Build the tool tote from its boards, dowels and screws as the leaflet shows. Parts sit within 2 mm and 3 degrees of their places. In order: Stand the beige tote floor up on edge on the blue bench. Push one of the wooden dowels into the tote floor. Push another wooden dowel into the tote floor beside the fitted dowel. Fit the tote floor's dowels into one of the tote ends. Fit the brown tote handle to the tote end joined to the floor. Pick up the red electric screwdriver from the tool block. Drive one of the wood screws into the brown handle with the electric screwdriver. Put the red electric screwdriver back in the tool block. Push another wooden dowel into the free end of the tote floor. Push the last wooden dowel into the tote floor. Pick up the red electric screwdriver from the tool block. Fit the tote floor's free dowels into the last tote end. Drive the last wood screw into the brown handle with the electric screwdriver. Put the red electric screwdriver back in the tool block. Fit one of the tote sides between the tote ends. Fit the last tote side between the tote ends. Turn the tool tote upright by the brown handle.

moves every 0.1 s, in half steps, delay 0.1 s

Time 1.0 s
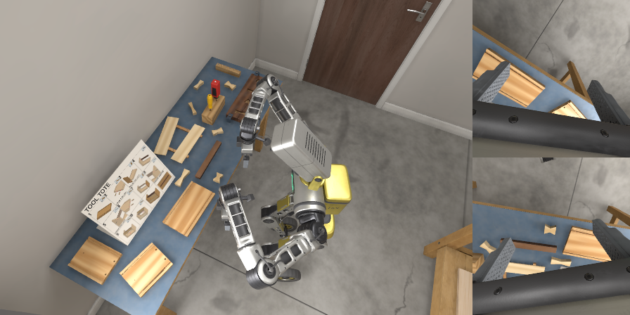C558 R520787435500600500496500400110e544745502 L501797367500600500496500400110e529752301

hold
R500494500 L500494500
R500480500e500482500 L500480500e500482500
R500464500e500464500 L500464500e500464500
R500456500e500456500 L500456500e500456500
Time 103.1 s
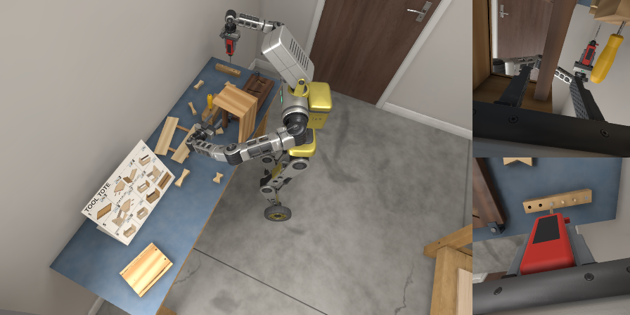C558 R500815653500600500408500538042e570772639 L483825520555501584416500555056e507792439

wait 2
L500502500
hold
R501496498
hold
R500496500
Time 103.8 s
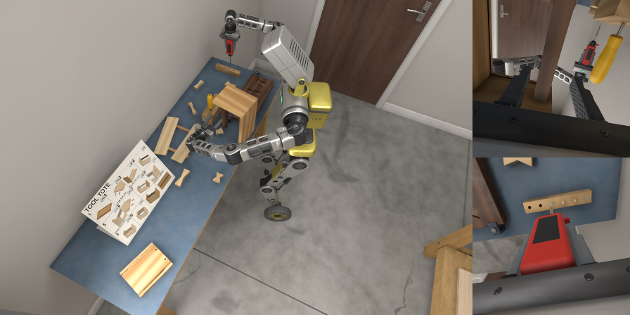C558 R500815652500600500408500538042e570772639 L483826520555501584416500555056e507793439

hold
R498500499
R499506497
R499512497
R499512497
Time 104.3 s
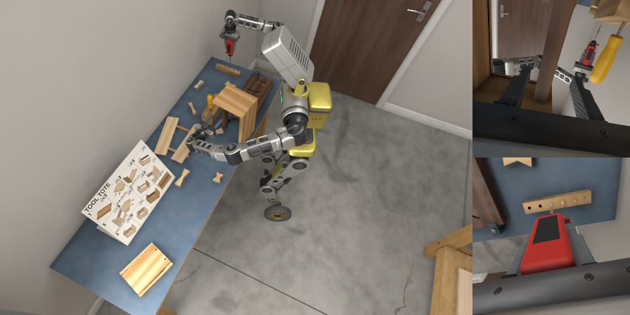C558 R500816652500600500408500538042e570773639 L483826520555501584416500555056e507793439

R499512497
R499512497
R500512500
R500514500
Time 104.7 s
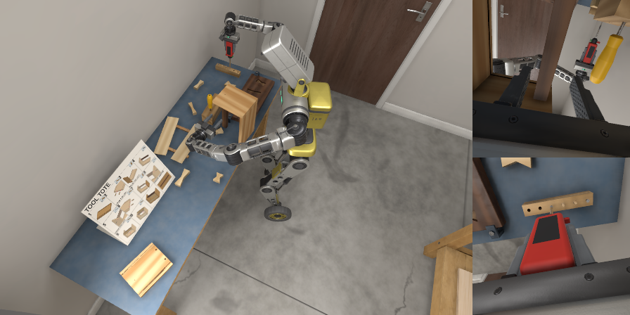C558 R500819652500600500408500538042e570773639 L483826520555501584416500555056e507793439

R500512500
R500512500
hold
hold
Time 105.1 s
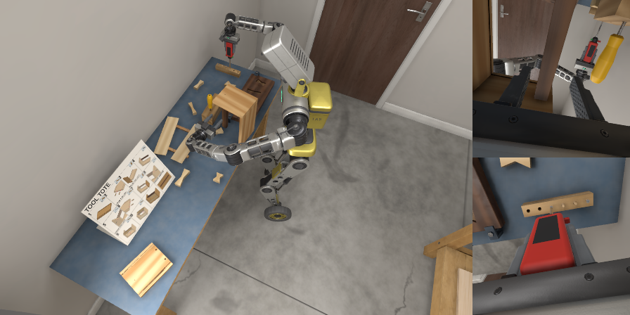C558 R500820652500600500408500538042e570773639 L483825520555501584416500555056e507792439

R500506500
R502494501
R502490501
R500490500
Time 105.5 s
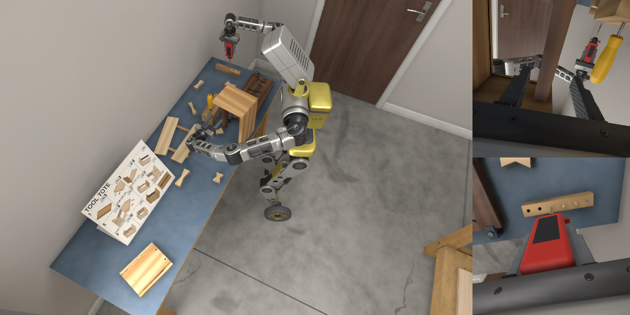C558 R500820652500600500408500538042e570773639 L483826520555501584416501555056e507793439

hold
hold
R500496500
R500478500
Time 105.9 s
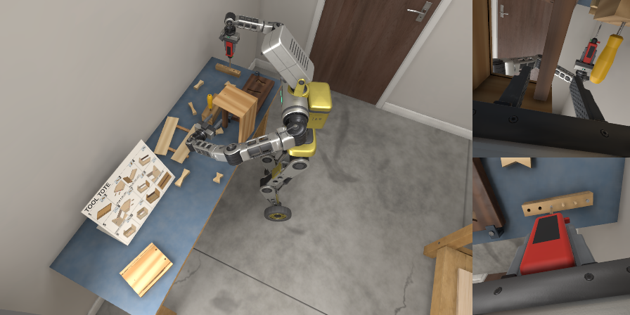C558 R500819652500600500408500538042e570773639 L483825520555501584416501555056e507793439

R500448500e494486499
R497428492e488482497 Le498498504
R494424480
R487428459
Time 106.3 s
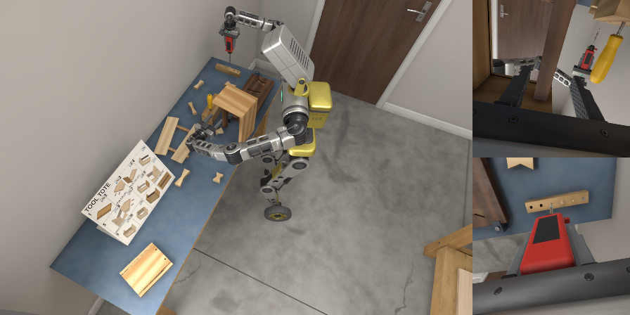C558 R499805650500600500408500538042e568770639 L483826520555501584416500555056e507792439

R481432433
R477436418
R475438413e463472486
R475438413e463456484
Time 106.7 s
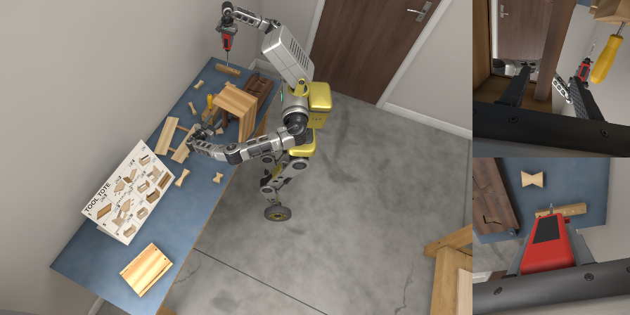C558 R494792633500600500408500538042e560766636 L483826520555501583417500555056e507792439

R480434412e467448481
R482436411e470444478
R484438412e470440474
R487438411e472440470
